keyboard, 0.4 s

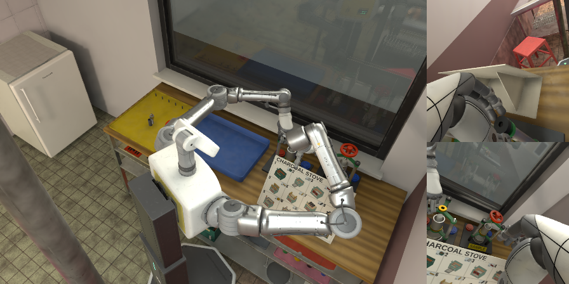R 383 1153 955, 0 100 0, 81 0 58, 104, tips 9 -10 133, 25 112 135, 6 113 135, -11 113 131. L 353 1370 1276, 0 100 1, -18 -1 98, 29, tips 15 -27 134, 26 -71 135, 7 -72 135, -11 -46 60. Base. Camera 2407, -1 74 67, 100 1 0

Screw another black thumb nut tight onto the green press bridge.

R> a1 w1 L> a2 w1 q42
